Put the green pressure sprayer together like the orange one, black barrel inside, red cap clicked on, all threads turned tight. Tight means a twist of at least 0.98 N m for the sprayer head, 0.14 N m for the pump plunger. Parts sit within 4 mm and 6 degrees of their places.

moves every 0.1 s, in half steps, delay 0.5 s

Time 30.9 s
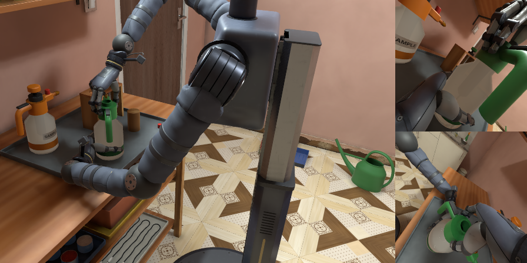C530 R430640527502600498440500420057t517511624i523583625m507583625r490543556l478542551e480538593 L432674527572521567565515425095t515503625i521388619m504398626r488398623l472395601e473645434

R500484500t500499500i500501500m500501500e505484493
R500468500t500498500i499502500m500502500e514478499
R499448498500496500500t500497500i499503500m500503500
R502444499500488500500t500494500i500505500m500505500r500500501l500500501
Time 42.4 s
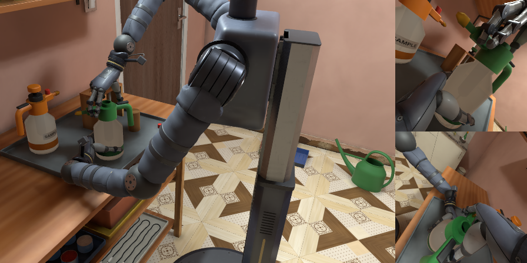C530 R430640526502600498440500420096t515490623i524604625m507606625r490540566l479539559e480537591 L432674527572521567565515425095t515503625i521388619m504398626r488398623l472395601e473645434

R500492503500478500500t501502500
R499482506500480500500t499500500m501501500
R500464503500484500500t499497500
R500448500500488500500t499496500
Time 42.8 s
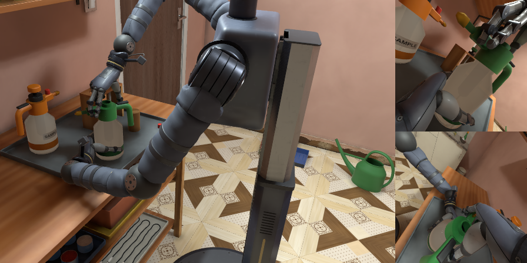C530 R430640526502600498442500419096t516490623i524604625m506605626r490540566l479539559e480540594 L432674527572521567565515426095t515503625i521388619m504398626r488398623l472395601e473645434

R500452500500474500500m500501500
R501470502500450500500 L500500500500502500500
R500488503499426498500 L498502501500508500500
R498498504500408500500 L498500501498516501500
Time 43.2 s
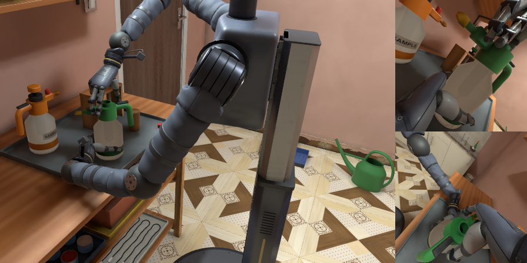C530 R430636527502600499455500411096t516491623i524604625m506605626r490540566l479539559e483549602 L431674527571521567565515426095t515503625i521388619m504398626r488398623l472395601e473645434

R497502502500398500500 L497500500498514501500
R498502501500396500500
R500500500502394499500
R500500500503394500500
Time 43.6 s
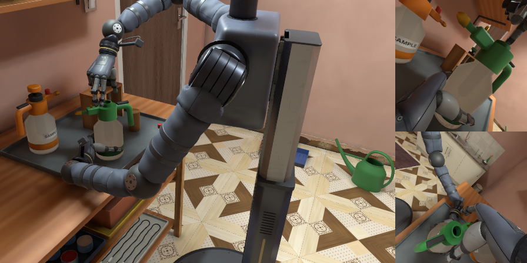C530 R431628527502600500489500401096t515488623i524604625m506606626r490540566l479539559e482557604 L432674527573520565564515424095t515503625i521388619m504398626r488398623l472395601e472644435

R498500501501396502500
R497500502501396502500
R496502501503394500500
R496502501503394500500
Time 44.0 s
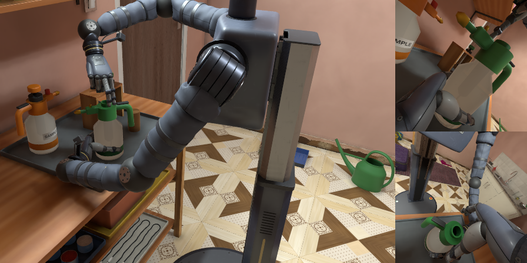C530 R430628528502600500563499422096t515488623i524604625m506606626r490540566l479539559e470565592 L431674527577521560559514420095t515503625i521388619m504398626r488398623l472395601e469642437

R497500500504396502500e483464440
R497500500502396503500e489454450
R497498500501406502500
R497500500503422500500e501462476
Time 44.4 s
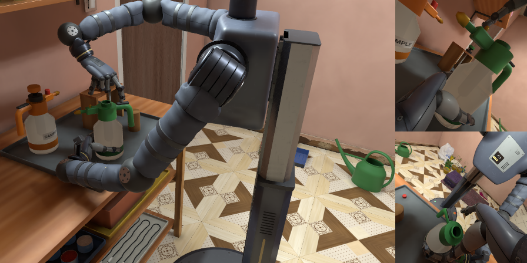C530 R429628528501600500600500490096t515488623i524604625m506606626r490540566l479539559e462566575 L431674527577521560559514420095t515503625i521388619m504398626r488398623l472395601e469642437

R497500500501442502500e504456479
R499500498500464500500
R502500499500482500500
hold
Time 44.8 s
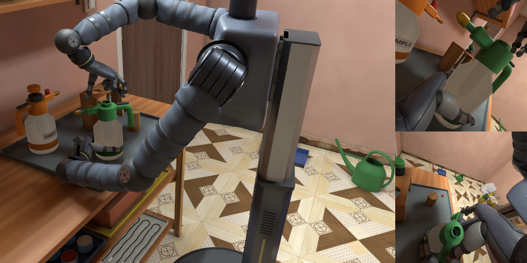C530 R429628528499600501579500562096t515488623i524604625m506606626r490540566l479539559e459560566 L431674527577521561559515420095t515503625i521388619m504398626r488398623l472395601e469642437

Lt499467501i499508503
hold
hold
R500512500
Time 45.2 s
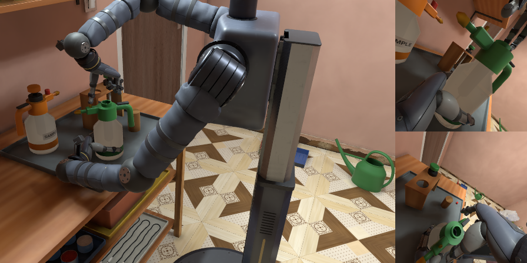C530 R429629527498600501556500583096t515488623i524604625m506606626r490540566l479539559e460554563 L431674527577521561559514420095t515503625i521388619m504398626r488398623l472395601e469642437

R498528501
R500544503 L500500500500500500500
R501552502500506500500
R501540502500526500500
R501520502500550500500
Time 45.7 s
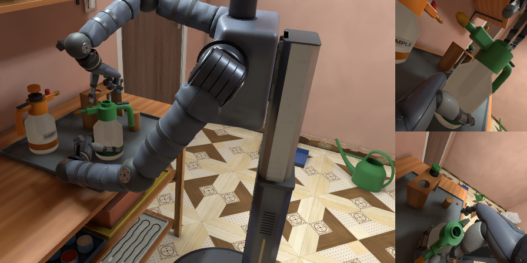C530 R428629527498600501556500583096t515488623i524604625m506606626r490540566l479539559e460554563 L431674527577521561559515420095t515503625i520388619m504398626r488398623l472395601e469642437

R502508503500578500500
R504506505500602500500
R502504503500612500500
R502504503499614498500t504502501e518512555
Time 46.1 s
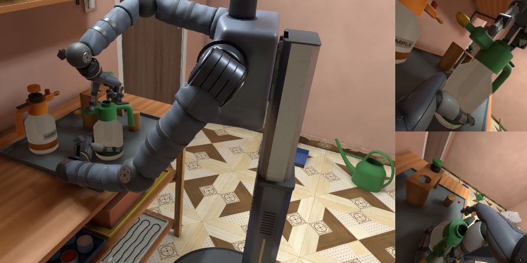C530 R429638528498600501560500580096t515488623i524604625m506606626r490540566l479539559e458561562 L431674527577521561559515420095t515503625i520388619m504398626r487398623l472395601e469642437

R502502503499614498500
R504502502499614498500t505502501m499499499 Lt497467501i501508503
R504502502499614498500t505502501
R503502500499612498500
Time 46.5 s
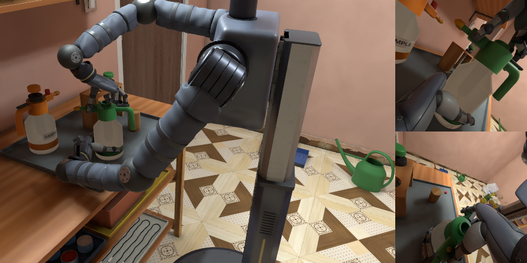C530 R429640528499600502595501530096t513486622i524604625m507607626r490540566l479539559e459566568 L431674527577520560558515420095t515503625i520388619m504398626r487398623l472395601e468642437

R503502500497606500500t504502501 L500502500
R503500498497596500500m499499501e550478567
R502500499497586500500
R502500499497576500500
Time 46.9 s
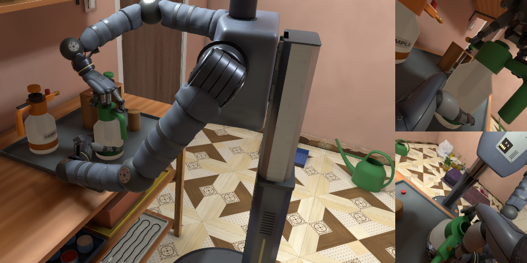C530 R430640528501600502585501448096t514487623i524604625m507607625r490540566l479539559e465566584 L432674527577521560558514420095t515503625i520388619m504398626r487398623l472395601e468642437

R500502497497566500500m498497501
R499502498498558501500t509502502
R499500498498548501500t511502502
R500500500498538501500t511503502m495496501
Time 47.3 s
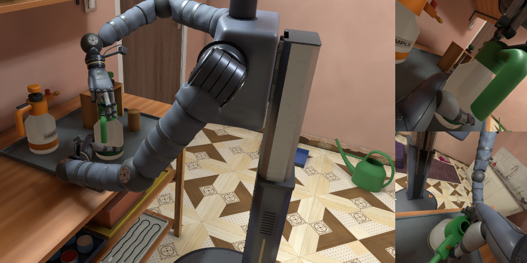C530 R430640527502600501527501404096t515488623i524604625m506607625r490540566l479539559e475562598 L432674527577521560558515420095t515503625i521389619m504398626r487398623l472395601e468642437

R500502500498528501500t513503502
R497502500498520501500t514503502m491495501
Rt516504502
Rt517504502m490495500
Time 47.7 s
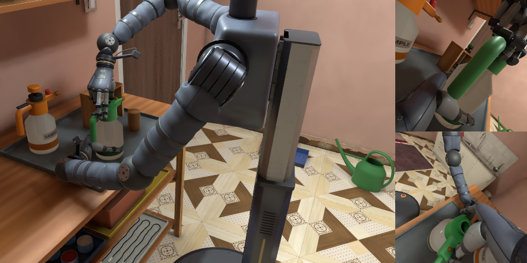C530 R431640527503600500483501402096t510487622i524604625m510608625r490540566l479539559e480554601 L432674527578521559557514419095t514503625i521389619m504398626r488398623l472395601e468641438

Rt518504502m489495500
Rt519504502m488494501 Lt501467502
R498500501498508501500t512507503i500496501m492492501
R497500502498498501500t506513502i500488500m495486500
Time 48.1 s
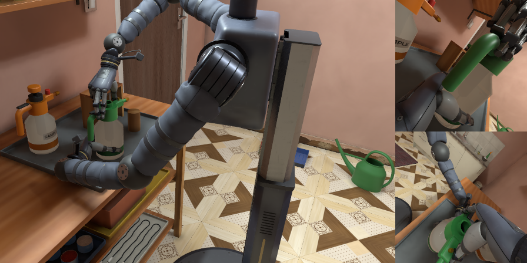C530 R431640527503600499470500405096t509487622i524604625m512608625r490540566l479539559e480551600 L432674527579521557556514418095t513503625i521389619m504398626r488398623l472395601e467641439

R496502501500484503500t504513502i500489500m496487500
R497500500500466503500t504515503i500493499
R499494498498456501500t503517504i500491499m498486501
R499478498498466501500t502513503i500488500m499487501
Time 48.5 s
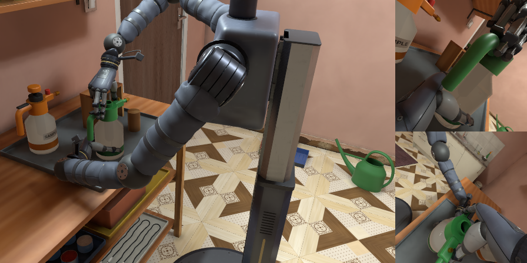C530 R431640527503600499471500404096t511486622i524604625m510607625r490540566l479539559e480552601 L432674527579521557555514418095t513504625i521389619m504398627r488398623l472395601e467641439

R502460499498482501500i500488500m500488500
R505452503500490500500t500503498i500488500m500488500
R507458509500486500500t500508499i500502500m500488500
R518478526500466500500t500511500i500505500m500489500
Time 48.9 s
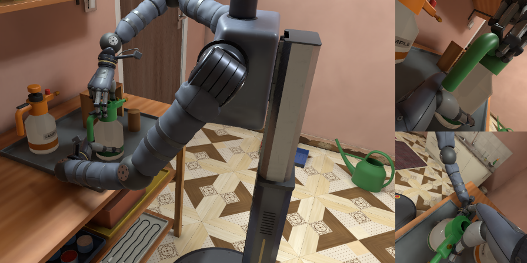C530 R430640527503600500491500400087t513493622i524592625m507598625r490540566l479539559e479558601 L432674526578521559557514419096t515504625i520389619m504398627r487398623l472395601e468642438

R533494545500444500500t500512500m500495500
R550500567500422500500t500501500i500498500m500500499
R563500583500406500500t501513498i499488499m500494498r500500498l500500499e507508509
R568500589500398500500t500502500i500497500m500498500r499500500l500500501e510500510
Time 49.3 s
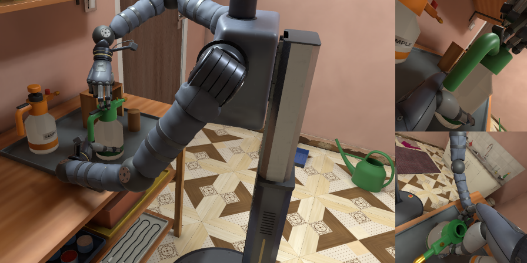C530 R431631527502600500506500400060t515505624i524577625m507583625r490540566l479539559e480556601 L432674527577521560559515420096t515504625i520389619m504398626r487398623l472395601e469642437

R569502591500396500500t500504500i500495500e515498513
R568512594500396500500t500507500i500496500m500497500r500501500l500499500e521496517
R568526594502396499500t502523495i499487498m499490497r500500497l500500498 L500500500
R570552592502396499500t500504500i500498500m500498500r501500500l501500500
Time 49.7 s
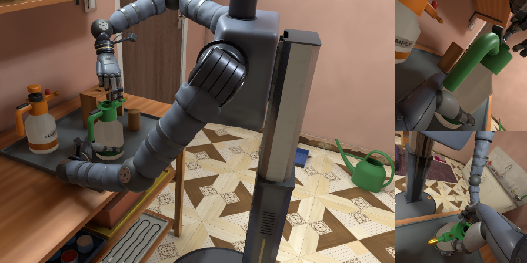C530 R439630539501600501552500414049t515514624i524581626m507576625r490540566l479539559e482559604 L432674527577520561559515420096t515504625i520389619m504398626r487398623l472395601e469642437

R568580589502396499500t499493501i501503500m500504501r500500501
R558600577502396499500i501506501
R545610561502396499500m500504501l500500501e509534511
R528610536502396499500e492538499
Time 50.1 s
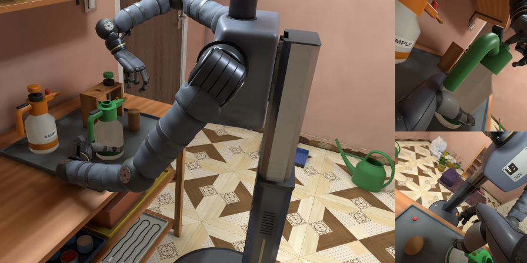C530 R454631559499600500597501476034t515523624i523573625m506571625r490540566l478539559e487559608 L432674527577520561559515420096t515504625i520389619m504398626r487398623l472395601e469642437

R515604516500398500500e490558497
R505588503500414500500e502566503
R503570500500434500500e509560505
R502548499501460502500e507542502 Lt498467501i502507503
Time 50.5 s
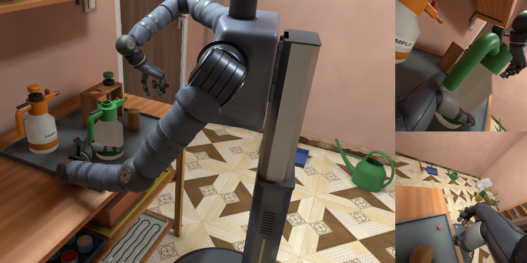C530 R467650577500600500586500551036t515522624i524573625m506572625r490540566l479539559e492566613 L432674527577521561559515420096t515504625i520389619m504398626r487398623l472395601e469642437

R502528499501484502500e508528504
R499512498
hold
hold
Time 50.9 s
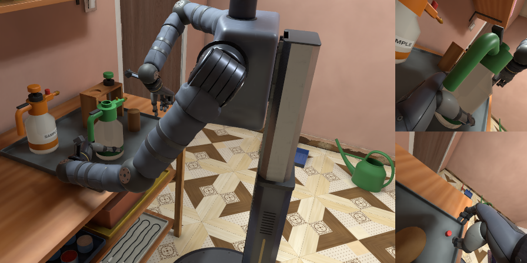C530 R470670581501600500534500594038t515520624i524574625m506573625r490540566l479539560e492578613 L431674527577520561559515420096t515504625i520389619m504398626r487398623l472395601e469642437

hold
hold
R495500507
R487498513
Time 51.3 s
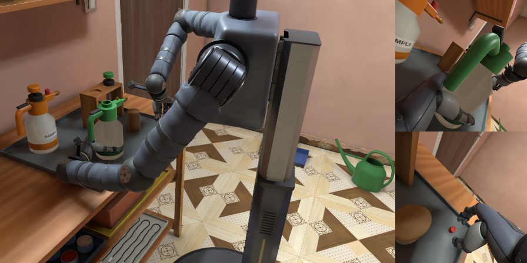C530 R470676581500600500522500598038t515520624i524574625m506573625r490540566l479539560e492582613 L432674527577520561559515420095t515503625i521388619m504398626r487398623l472395601e469642437

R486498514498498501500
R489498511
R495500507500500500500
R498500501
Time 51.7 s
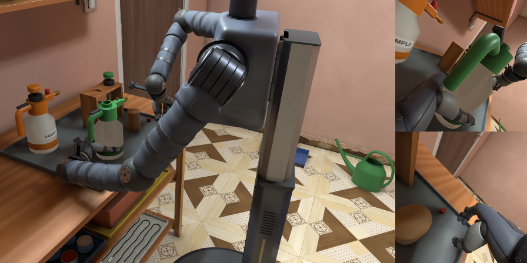C530 R470676581500600500522500598038t515520624i524574625m506573625r490540566l479539560e492582613 L432674527577520561559515420095t515503625i521388619m504398626r487398623l472395601e469642437

hold
hold
R492500509 Lt497467501
R478500520
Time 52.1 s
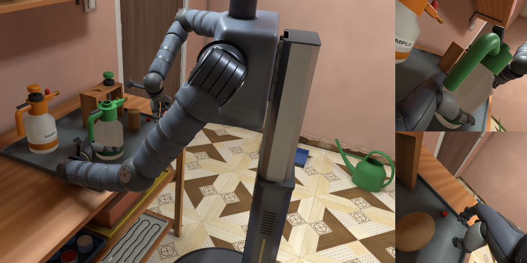C530 R467675584500600499521501598038t515520624i524574625m506573625r490540566l479539560e493581614 L432674527577520561559515420095t515503625i521388619m504398626r487398623l472395601e469642437

R463498534e513506507
R457498542e513506507
R464500536e508504504
R476498521
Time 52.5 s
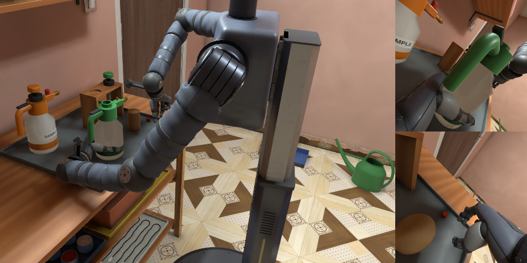C530 R467675585500600500521500598038t515520624i524574625m506573625r490540566l479539560e494581614 L432674527577520561559515420095t515503625i521388619m504398626r487398623l472395601e469642437

R489500509
hold
R500500500
hold
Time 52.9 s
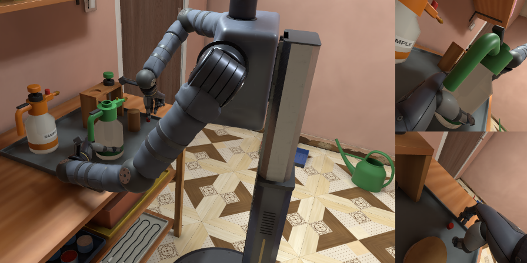C530 R458675592500600500522500598038t515520624i524574625m506573625r490540566l479539560e496581616 L431674527577520561559514420095t515503625i521388619m504398626r488398623l472395601e469642437

R500502500t500505500i500496500m500495500
R500510500i500495500
R502522499502500499500t500505500i500495500m500495500
R502530499t500505500i500495500m500495500
R500534500i500495500m500495500
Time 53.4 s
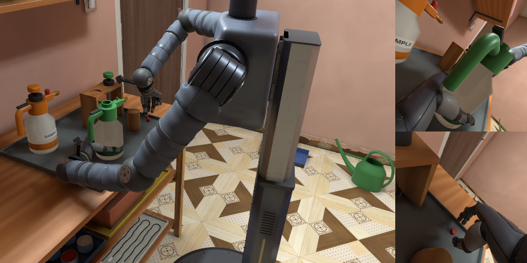C530 R457675593500600500521500598038t515520624i524574625m506573625r490540566l479539560e496581616 L432674527577520561559515420095t515503625i521388619m504398626r488398623l472395601e469642437

R500524500t500504500i500495500m500495500
R500512500t500504500i500495500m500496500
Rt500504500i500495500m500497501
Rt500504500i500495500m500496501
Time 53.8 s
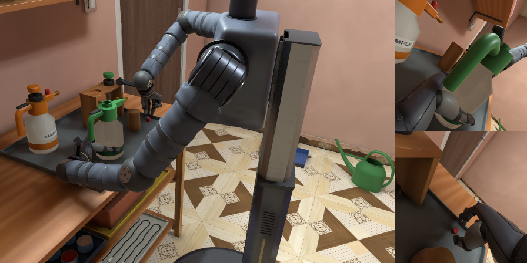C530 R457679593501600500521500598027t515526624i524568625m506567626r490540566l479539560e494584614 L432674527577520561559515420095t515503625i521388619m504398626r487398623l472395601e469642437

Rt500505500i500495500m500496500
Rt500505500i500495500m500495500
Rt500500499i500498500m500494500
Rt501504499i499498499m500498499
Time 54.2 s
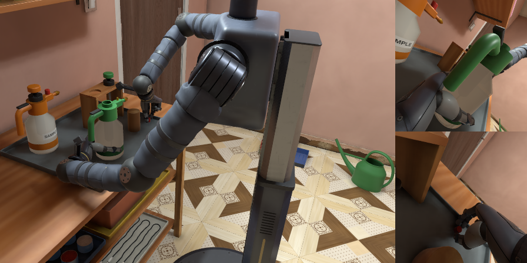C530 R457682594500600501522499598015t515531624i524562625m506561625r490540566l479539560e493585614 L432674527577520561559515421095t515503625i521388619m504398626r487398623l472395601e469642437

Rt501510497i499496498m500498498r500500498l500500498 Li500508503m500526499r501507502
Rt501516496i499495498m500498498r500500497
Rt501516495i499494498l501500497
R502500503m500497498r500500497l501501497
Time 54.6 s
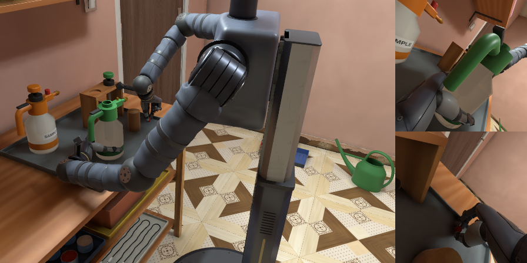C530 R457682594500600501521499598010t515532625i524558626m506558626r490540566l479539560e493585614 L432674527577520561559515420095t515503625i521388619m504398626r487398623l472395601e469642437

R502484503t501514496m500496498r500500497 Lr501506501
R502462503500498500500t500513496l500500498
R500432500500488500500r500500497l500500498
R499406496500472500500
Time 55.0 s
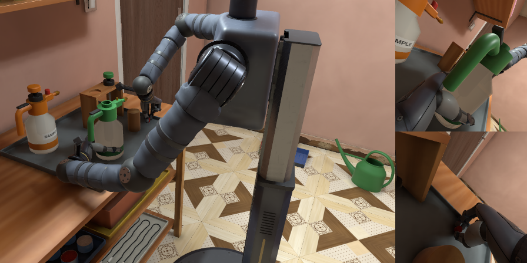C530 R457682593500600501521499598009t515534625i524557625m506557625r490540564l479539558e493586613 L432674527577520561559515420095t515503625i521388619m504398627r488397623l472395601e469642437

R495392484500446500500t501512496r500501497l500501498
R488386469500426500500e546434523
R477384442500424500500r500501498l500501498e526434510
R467386416500432500500e498442494
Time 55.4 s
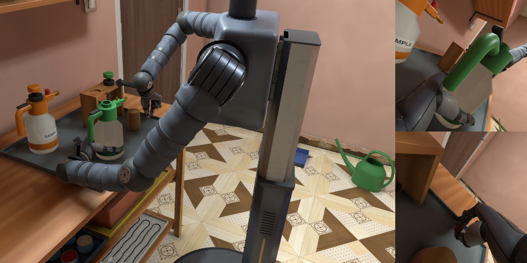C530 R457674594500600501518499598009t515535624i524558625m506559625r490540561l479540555e496581616 L431674527577520561559515420095t515503625i521388619m504398627r488397623l472395601e469642437

R462396400499454498500e459444474
R457410394499478498500r500501499l500501499e425446450
R455436391
R458462391500498500500
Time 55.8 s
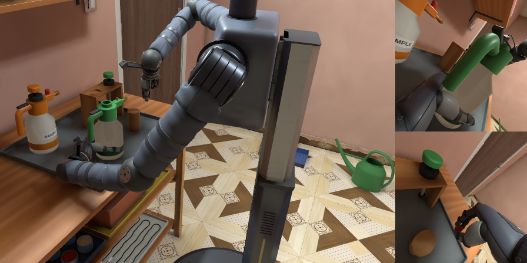C530 R454649586500600500470499595009t515535624i524558625m506559625r490541558l478541553e504567621 L432674527577521560559515420095t515503625i521388619m504398627r488397623l472395601e469642437

R460484397
R464498406
R472504425
R479506448
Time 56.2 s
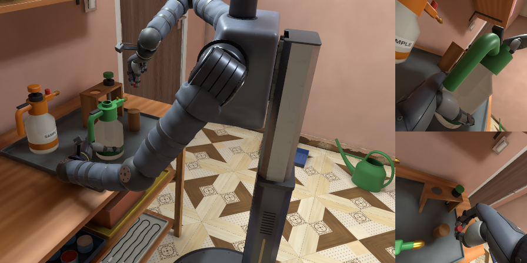C530 R445630563500600500449500586009t515535624i524558625m506559625r490542557l478542551e490556610 L432674527577520561559515420095t515503625i521388619m504398627r488397623l472395601e469642437

R488508471
R496510488
hold
R500502500
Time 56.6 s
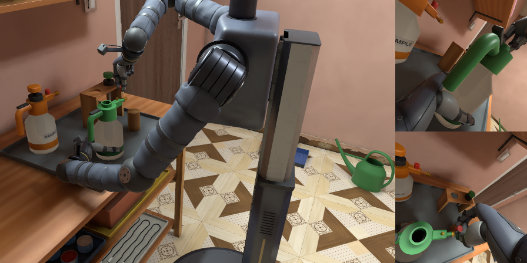C530 R438628543500600501449499586009t515535624i524558625m506559625r490542556l478542551e473555594 L431674527577520561559515420095t515503625i521388619m504398627r488397623l472395601e469642437

hold
hold
hold
R500502500
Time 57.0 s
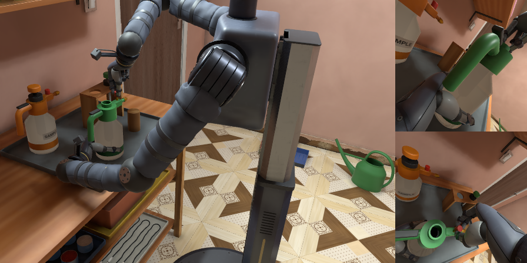C530 R436630539500600500449500586009t515535624i524558625m506559625r490542556l478542551e470557590 L432674527577520561559514420095t515503625i521388619m504398627r488397623l472395601e469642437

R501506502496500501500t502512496i498493497r499501499
R501510502
R501512502497500500500
R500512500 Lt499467501r500506501
R500510500
R500510500t502509498i499495499m500497499
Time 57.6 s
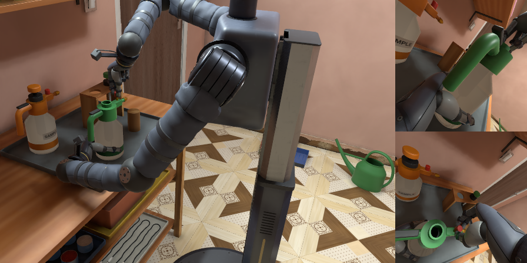C530 R436630539500600499449501586009t515535624i524558625m506559625r490542556l478542551e471557590 L431674527577520561559515420095t515503625i521388619m504398627r488397623l472395601e469642437

R500510500
R500508500
R500500500t501511497i499494498m499496499
hold
